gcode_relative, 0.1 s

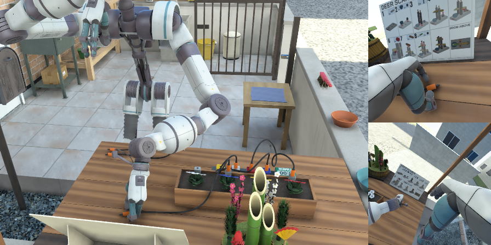R 598 69 566, 1 0 -100, 100 0 1, 119, tips 21 -14 152, 30 130 154, 6 130 155. L 840 208 6, 14 -27 -95, -89 -46 0, 18, tips 24 -32 133, 25 -85 135, 9 -55 93. Camera 1709 598 926, -85 -17 -50, -19 98 -2

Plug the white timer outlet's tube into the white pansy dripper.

T2 G91 G1 X-0.4 Y-0.2 Z-2.7 A0.0 B0.0 C0.0 S18.4
